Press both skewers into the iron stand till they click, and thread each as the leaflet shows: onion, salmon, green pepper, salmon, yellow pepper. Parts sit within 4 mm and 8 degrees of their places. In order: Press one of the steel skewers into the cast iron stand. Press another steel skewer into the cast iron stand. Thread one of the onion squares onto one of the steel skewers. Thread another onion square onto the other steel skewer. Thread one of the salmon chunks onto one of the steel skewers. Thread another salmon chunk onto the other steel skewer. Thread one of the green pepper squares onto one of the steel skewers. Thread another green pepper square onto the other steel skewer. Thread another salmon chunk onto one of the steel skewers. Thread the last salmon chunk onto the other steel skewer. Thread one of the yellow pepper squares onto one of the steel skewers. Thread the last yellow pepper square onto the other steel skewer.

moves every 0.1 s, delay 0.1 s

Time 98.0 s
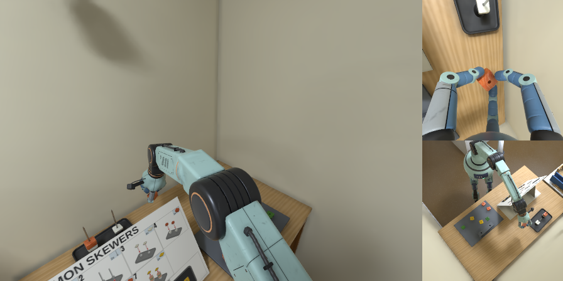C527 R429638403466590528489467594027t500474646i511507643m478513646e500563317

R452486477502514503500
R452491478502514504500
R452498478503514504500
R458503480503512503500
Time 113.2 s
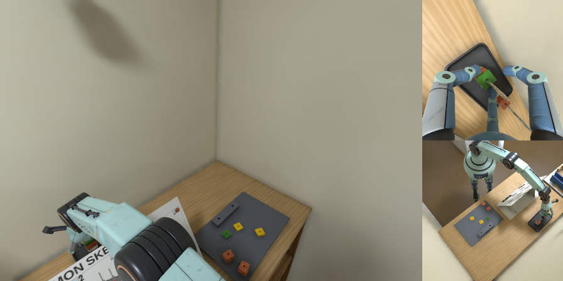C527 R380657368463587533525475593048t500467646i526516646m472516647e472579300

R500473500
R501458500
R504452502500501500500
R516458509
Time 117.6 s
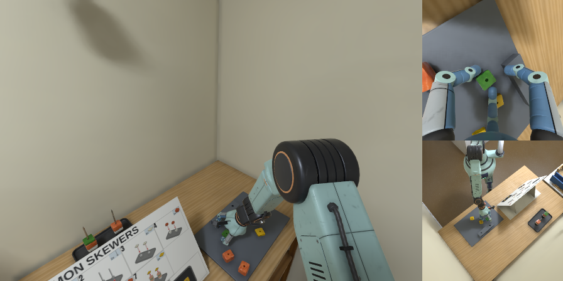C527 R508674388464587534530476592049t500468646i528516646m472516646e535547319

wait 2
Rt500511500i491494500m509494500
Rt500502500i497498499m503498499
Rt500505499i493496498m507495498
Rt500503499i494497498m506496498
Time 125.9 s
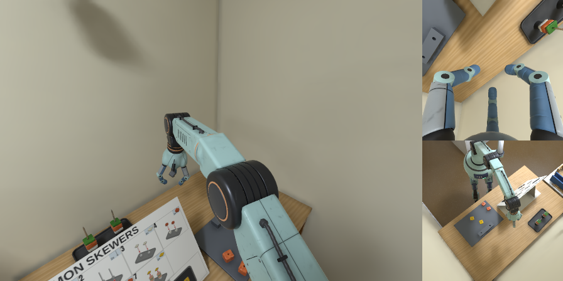C527 R458620405484598513411480541052t500466646i529517646m471517647e508561319

R529504497497483494500
R526507494497483494500
R524511491496483494500
R523514488495483494500
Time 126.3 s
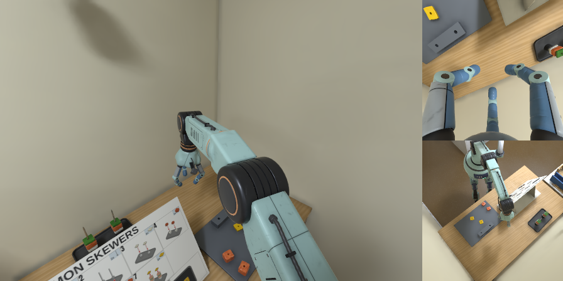C527 R471622404490599506402489517052t500466646i529517646m471517647e512559321

R520517485495483495500
R518519482494484495500
R517520480493484496500
R517521479493484496500
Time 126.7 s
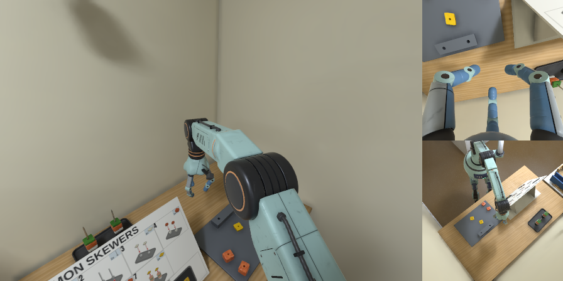C527 R480629398497600497400497492052t500466646i529517646m471517647e515556320

R518521479493484496500
R517522479492484497500
R516522479491485497500
R517521479491485497500
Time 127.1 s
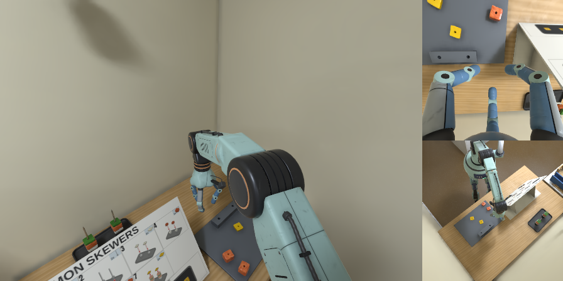C527 R488639388504599486405499467052t500466646i529517646m471517647e516554319

R517522479491484498500
R517522479491484499500
R517522479491485499500
R516521479491485499500
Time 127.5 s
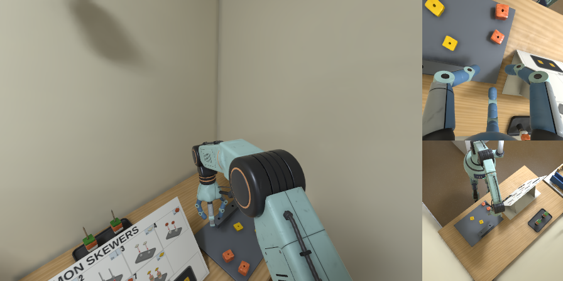C527 R496648379512596475416496446052t500466646i529517646m471517647e517554319

R516522479490485500500
R517522480490485500500
R517521480490485501500
R517521479490486501500
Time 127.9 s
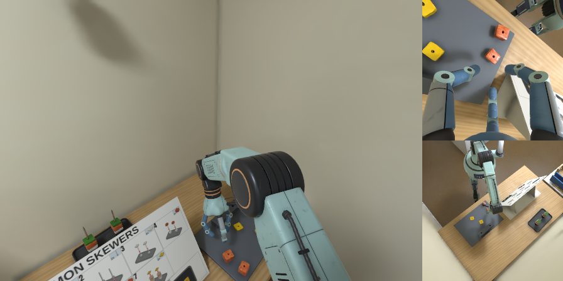C527 R504658369519592465430488429052t500466646i529517646m471517647e518556321

R515519481491487501500
R511515485492490501500
R506509491495494501500
hold
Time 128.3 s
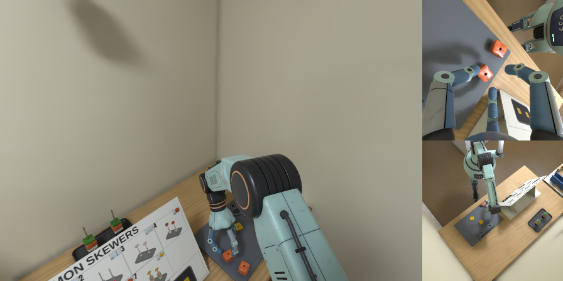C527 R510666361524587457445476420052t500466646i529517646m471517647e518559323

R501501500
hold
R500500500
R500501500500499500500
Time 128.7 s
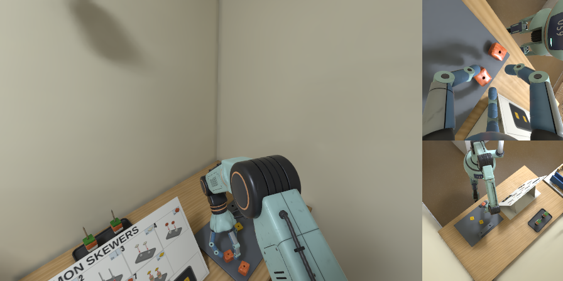C527 R511667360525586456447474419052t500466646i529517646m471517647e518560323

R500503500500496500500
R500507500500495499500
R501512500500496499500
R501513500500497500500
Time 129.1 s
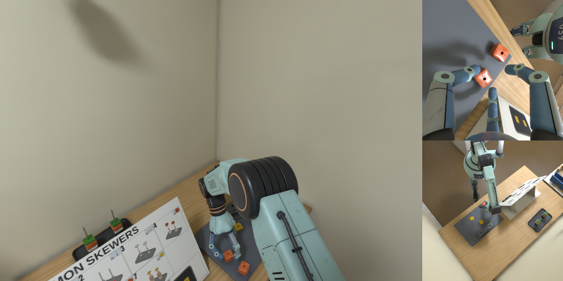C527 R511669360528586457451475417052t500466646i529517646m471517647e517560323

R500510500
R500507500
R500503500
hold
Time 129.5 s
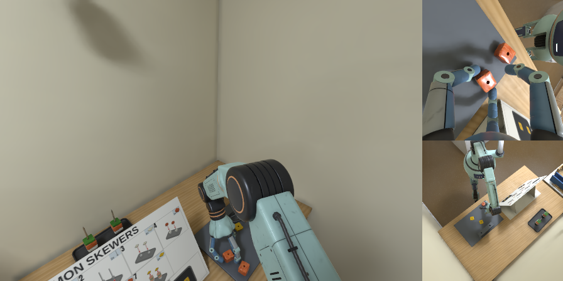C527 R511673360529586458453475416052t500466646i529517646m471517647e516563325

hold
Rt500511500i490495500m510494500
Rt500502500i497499500m504498499
Rt500506498i492496498m509495497
Rt500501500i496498500m501500500
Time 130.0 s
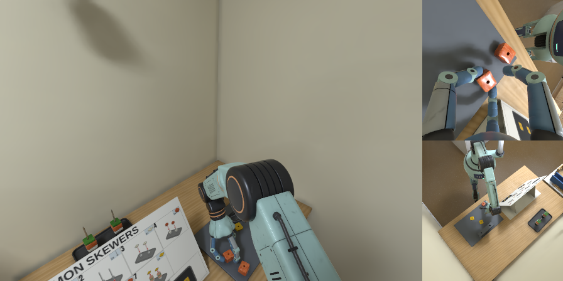C527 R511673360529586458453475416040t500472647i524514646m475514647e516563325

Rt500499501i497498501m499500501
Rt500498501i498499501
Rt500502499i499499499m503498499
Rt500507498i494497497m509495497
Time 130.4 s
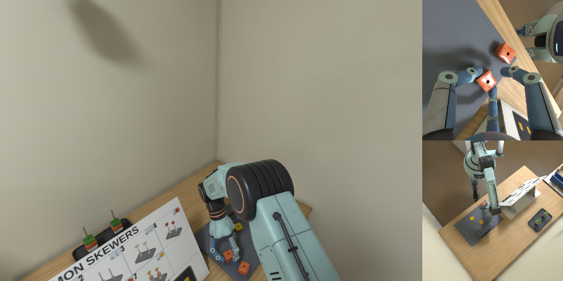C527 R511673360529586458453475416039t500470647i521512647m475514647e516563325

Rt500511497i491495496m512493495
hold
R500493500t500509497i494496498m509491496
R500482500i497498499m507490496
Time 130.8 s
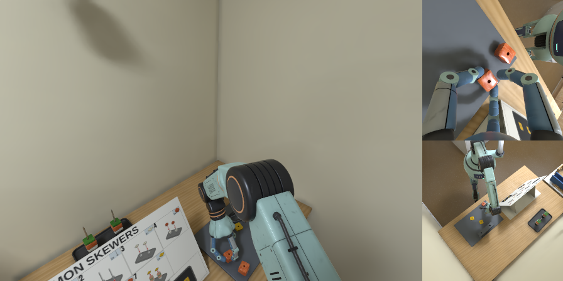C527 R511673360529586458453475416028t500474646i513508643m481515646e516563324

R497473503502502500500m507489496
R492469509505506499500
R488471515507510499500
R485476520509513499500m506489496
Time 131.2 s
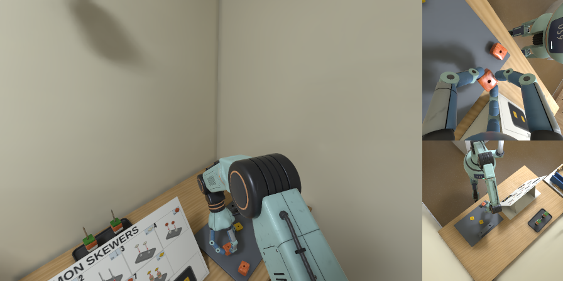C527 R509663362527588460449478417026t500474646i511507642m481514646e517557321

R484480522510514500500
R483481522511514500500
R483482521510514500500
R483482521510515501500m506488496
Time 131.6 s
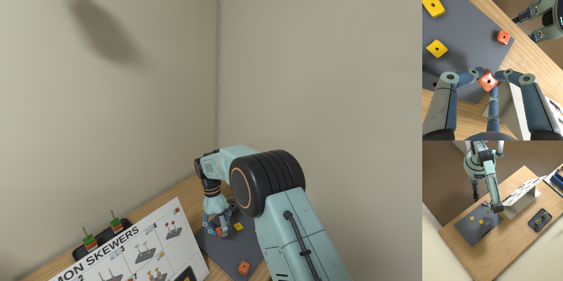C527 R502653372521593469433490427026t500474646i511507642m480514646e517554319

R483482522510515501500
R483481522509515501500
R483481522509515502500
R483481522509515503500
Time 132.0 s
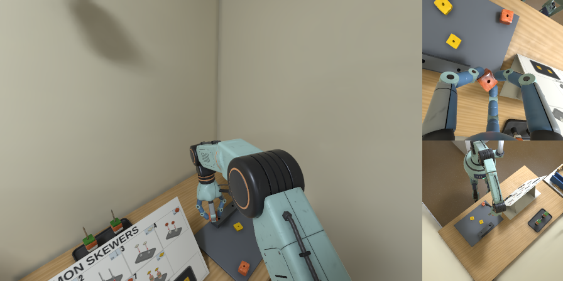C527 R495645381514597479418499443026t500474646i511506642m480513646e516554319

R483481522509516503500
R483482522508516503500
R483482522508515503500
R484482521508515504500
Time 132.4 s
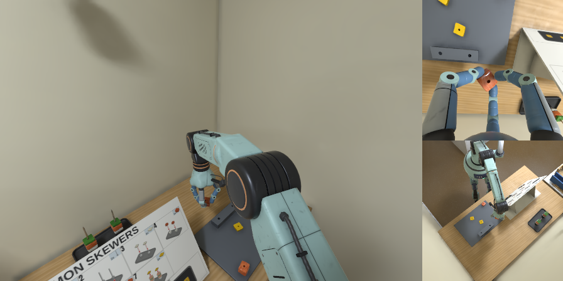C527 R487636391506599489407501464026t500474646i511506642m480513646e515556320

R483482521508516505500
R482483520507516505500
R480484517506516505500
R478486513505516505500
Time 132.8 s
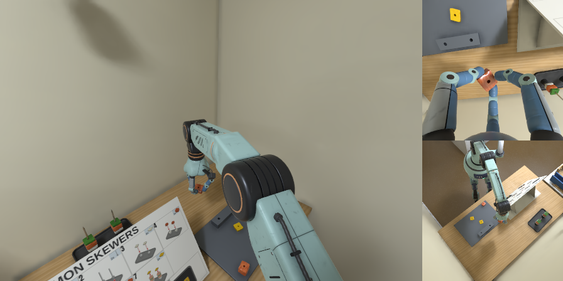C527 R479629401498600500401498487026t500474646i511506642m480513646e514559321

R476489510505517505500
R475492506504517505500m506489497
R474494502503517506500
R471496499502517506500
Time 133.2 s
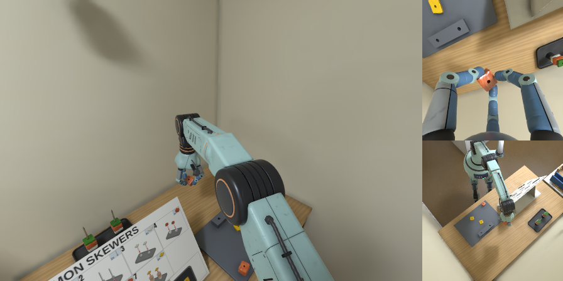C527 R469623405492599508401491513026t500474646i511506642m479513646e510562321

R469498494501518505500
R467502490500518505500
R467504487499517506500
R465505485499517506500
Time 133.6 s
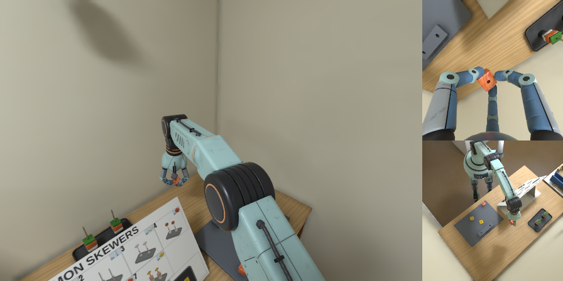C527 R455623403486598512409483538026t500474646i511506642m478513647e505562319

R465505484499517505500
R465505484498517505500
R465506483498518506500
R465506483498518506500
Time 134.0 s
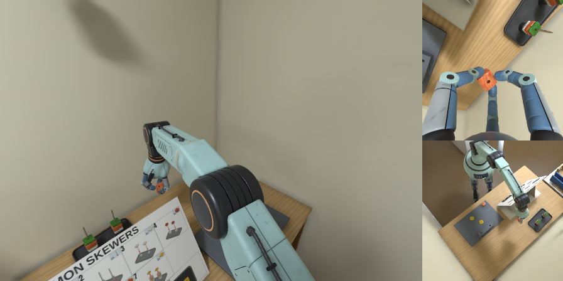C527 R440625396482597514424477561026t500474646i511506642m478513647e499561315

R465505483498517506500
R465505484498517506500
R465506484497517506500
R464506484497517507500
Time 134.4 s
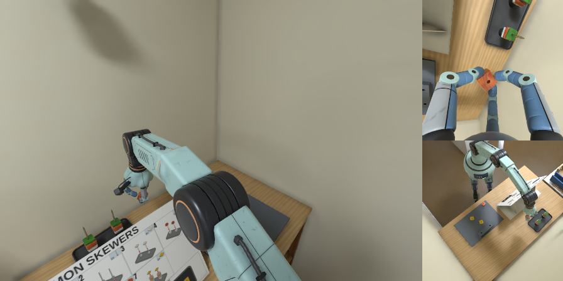C527 R424628389478596517445474579026t500474646i511506642m478513647e493562311

R465506484498517507500m508489495
R466505484499517507500
R466505484499517508500
R467505485500516508500
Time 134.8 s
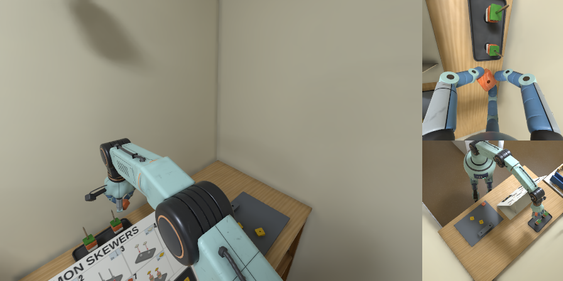C527 R409630382473594520470472591026t500474646i511506642m478513647e486565308

R468505485500516508500
R467505484499516509500
R467506484499515509500
R467505485499515509500
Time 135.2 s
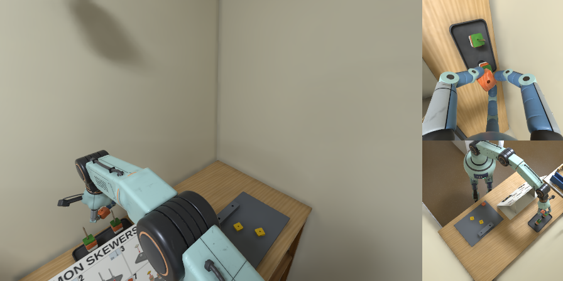C527 R394632375467591526498471596026t500474646i511506642m478512647e481567303

R475504488499511507500
R488502494500505504500
hold
hold
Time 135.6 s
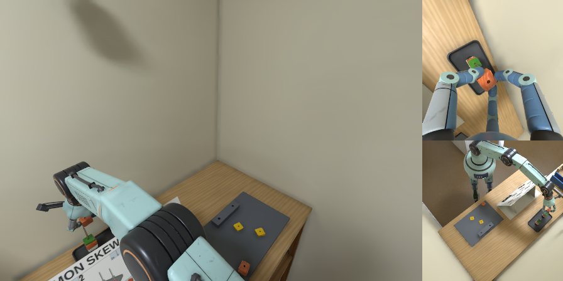C527 R384634370463588531516473595026t500474646i511506642m478512647e476570300

hold
R493501496499503502500
R487502494499506504500
R490502495
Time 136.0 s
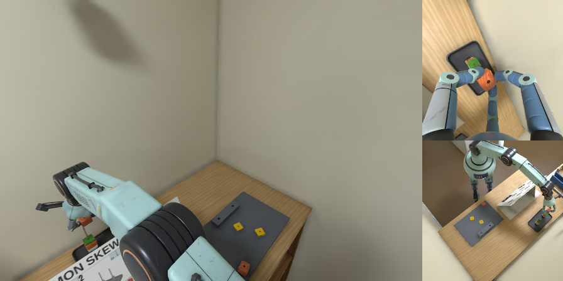C527 R382634370462587531518474595026t500474646i511506642m478512647e476570299

hold
hold
hold
R501506500
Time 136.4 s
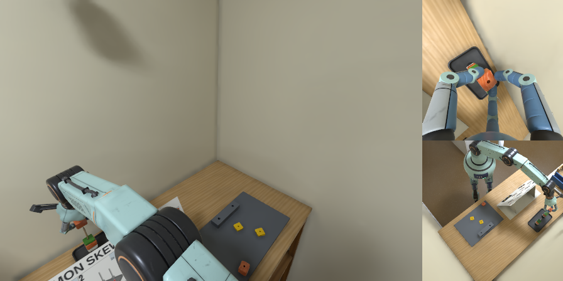C527 R380634369461586532522475594026t500474646i511506642m478512647e475571298

R502512499
R502517499
R501520500
R500529500
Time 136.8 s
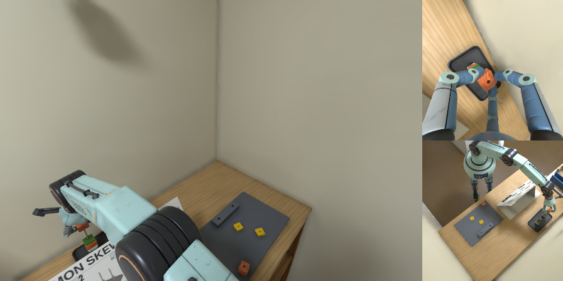C527 R380639369461586532522475594026t500474646i511506642m478512647e475571299

R500534500
R500528500
R500516500
R500506500
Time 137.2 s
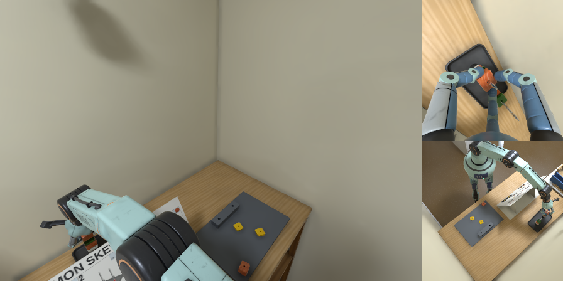C527 R380651368461586532521475594026t500474646i511506642m478512647e474576300

R500502500
hold
hold
Rt500504499m504495498
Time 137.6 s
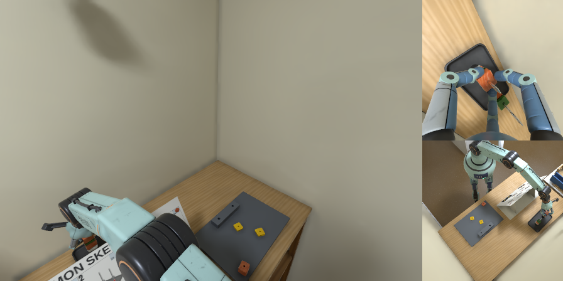C527 R380653369461586532521475594026t500474646i511506642m478512646e473577300

Rt500501500m500500501
Rt500498500i502501500m498501500
Rt500496500i504502501m496501500
Rt500492500i513507502m493503499
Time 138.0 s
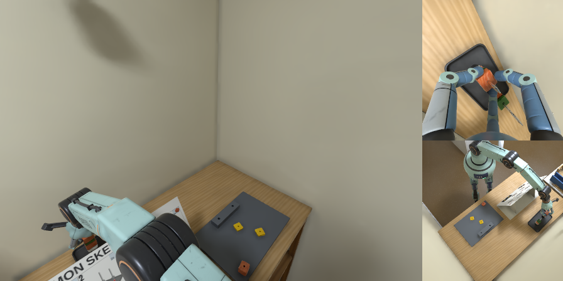C527 R380653369461586532522475594029t500472647i511507642m477514647e473577300

Rt500491500i514508503m492503499
Rt500496500i513507503m495503500
Rt500501500i508505502m499501500
R500493500t500502500
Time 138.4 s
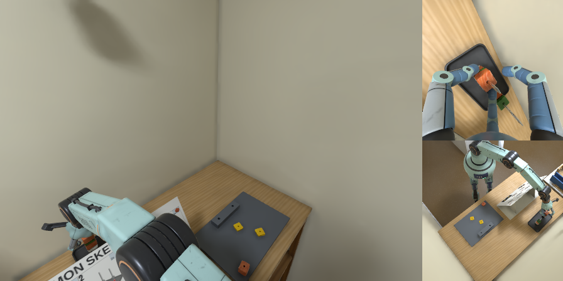C527 R380653369461586532521475594051t500464647i526514645m470517646e473577300

R500481500i503502501
R501467500
R503455499
R511452497500499500500
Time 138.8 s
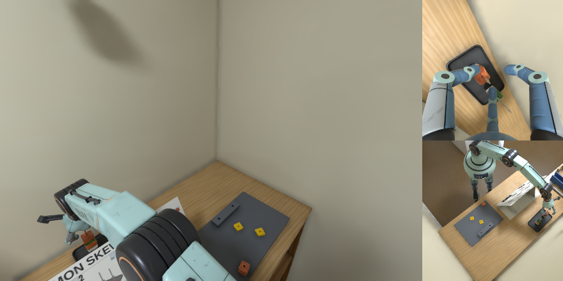C527 R381643369461586532522475594052t500466647i529517647m471517646e474573299

R524455494
R535461492499499500500
R540465491499499500500
R541467490500498499500
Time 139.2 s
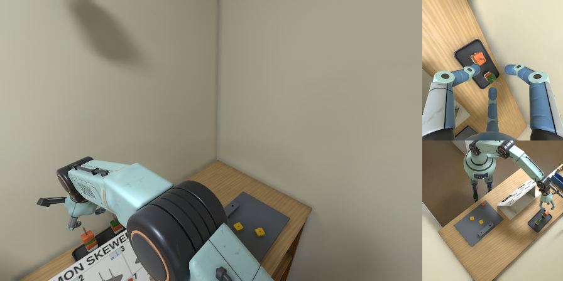C527 R392624366460586532520475595052t500466647i529517647m471517646e483555296

R542468490
R542468490499499499500
R542468490
R543468490499499499500
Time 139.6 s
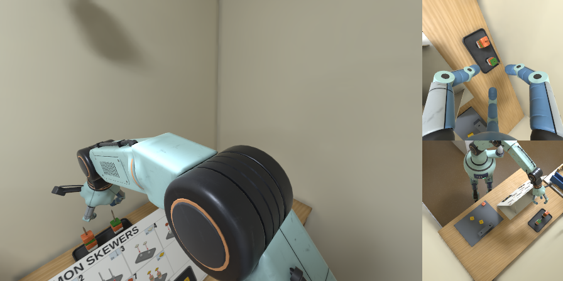C527 R410610361459586531518474595052t500466647i529517647m471517646e499537289

R543468490
R544471490499499499500
R547475491
R549485492500498500500
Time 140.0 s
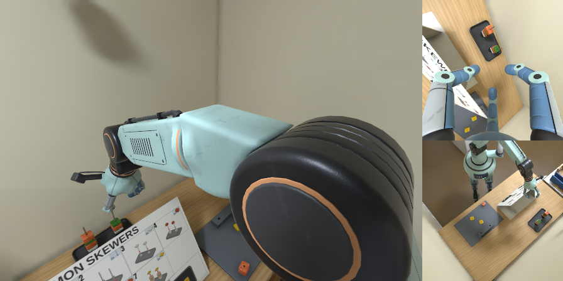C527 R430596357459586530517475595052t500466647i529517647m471517646e514525280

R551500493
R550514495499499499500
R545527497499499499500
R542535499
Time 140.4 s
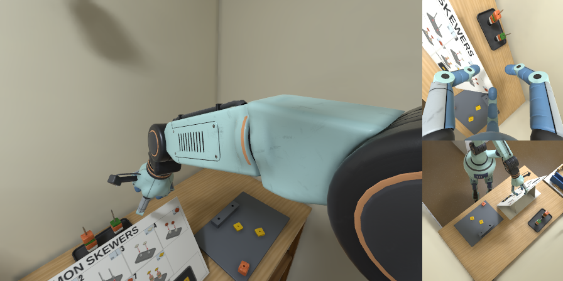C527 R451598354458586529515475596052t500466647i529517647m471517646e528518272

R539537499499499499500
R539538499
R538538499500499499500
R539539499
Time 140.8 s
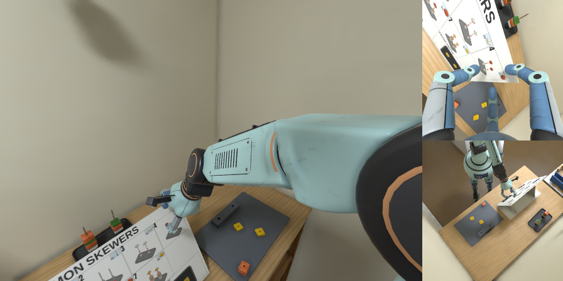C527 R468615354458586528513475596052t500466647i529517647m471517646e532517271

R538538499500499500500
R538538499
R539539499500499499500
R539539500
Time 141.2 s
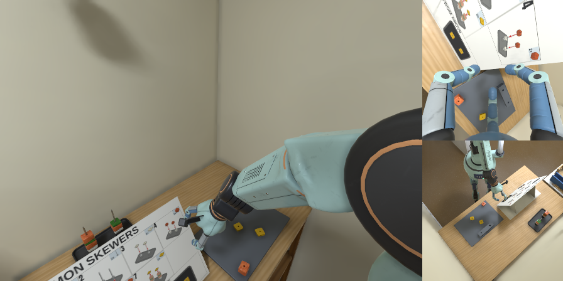C527 R485631354457586528512475596052t500466647i529517647m471517646e534518276

R539539499500498499500
R538538499
R538538499
R538538499500499500500
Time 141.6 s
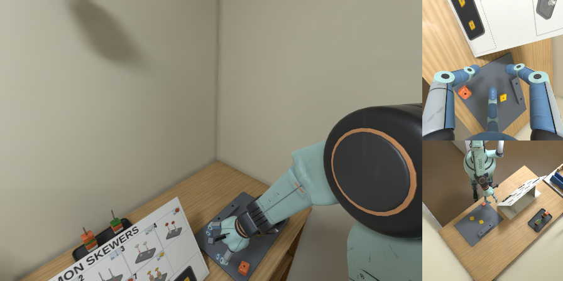C527 R502648353457586527510475596052t500466647i529517647m471517646e536522286

R538538499
R534534499501499499500
R527527499501499499500
R516516499
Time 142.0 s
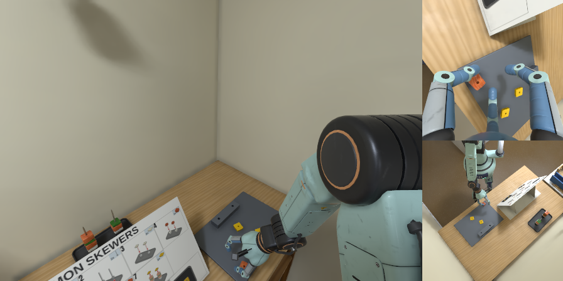C527 R518664353457586527509475596052t500466647i529517647m471517646e542530300

R506506500
hold
R500500500
hold
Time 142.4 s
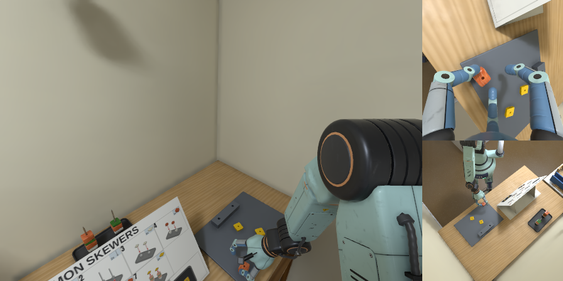C527 R521667353457586527509475596052t500466647i529517647m471517646e545532303

R500502500500499500500
R500505500500497500500
R500508500500496500500
R500512500500497500500
R500513499
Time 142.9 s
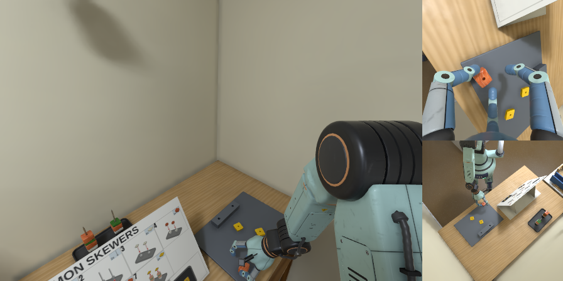C527 R521669353456586525505474597052t500466647i529517647m471517646e545534306

R500510499
R500505500
hold
hold
